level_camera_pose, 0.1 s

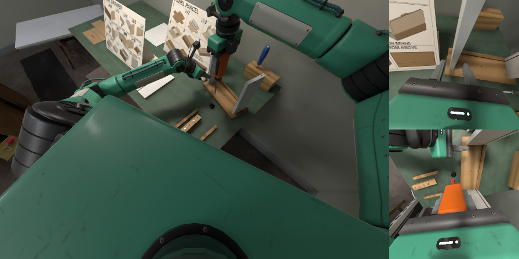R 97 356 437, 1 100 0, 77 -1 64, 42. L 63 509 576, 66 64 39, 51 0 -86, 45. Base. Head 28 65. Camera 617, 0 91 42, 100 0 0
R524589359501600500577499564042 L516627394566564539551500414045 B500500500 E500500

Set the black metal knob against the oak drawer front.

R524589359501600500577499564032 L518629395 E501500
